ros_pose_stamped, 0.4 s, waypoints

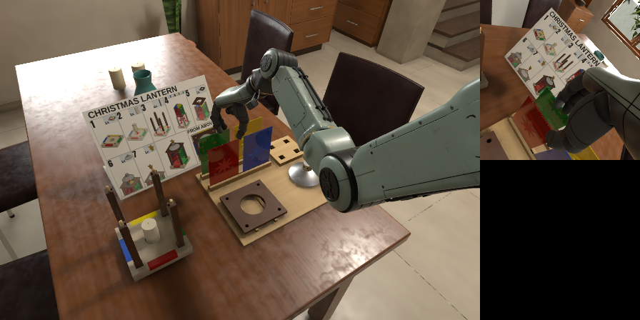R 517 476 237, -1 0 -100, 20 98 0, 42, tips 19 26 149, 30 87 150, 8 87 150, -13 48 80. Base. Camera -152 191 809, 68 26 -69, 37 -93 1
pose: {position: {x: 0.5169, y: 0.4757, z: 0.2375}, orientation: {x: -0.099, y: -0.995, z: -0.001, w: 0.005}}
gripper: {position: 0.0421}
thumb: {thumb_x: 0.0194, thumb_y: 0.0261, thumb_z: 0.1487}
index: {index_x: 0.0303, index_y: 0.0871, index_z: 0.1500}
middle: {middle_x: 0.0079, middle_y: 0.0875, middle_z: 0.1499}
ring: {ring_x: -0.0134, ring_y: 0.0484, ring_z: 0.0796}
base: {forward: 0.0000, left: 0.0000, turn_left: 0.000}

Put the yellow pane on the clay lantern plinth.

pose: {position: {x: 0.6252, y: 0.4642, z: 0.2308}, orientation: {x: -0.293, y: -0.956, z: -0.001, w: 0.000}}
gripper: {position: 0.0213}
thumb: {thumb_x: 0.0194, thumb_y: 0.0348, thumb_z: 0.1488}
index: {index_x: 0.0304, index_y: 0.0749, index_z: 0.1502}
middle: {middle_x: 0.0078, middle_y: 0.0751, middle_z: 0.1499}
ring: {ring_x: -0.0139, ring_y: 0.0481, ring_z: 0.0797}
base: {forward: 0.0002, left: 0.0000, turn_left: 0.000}
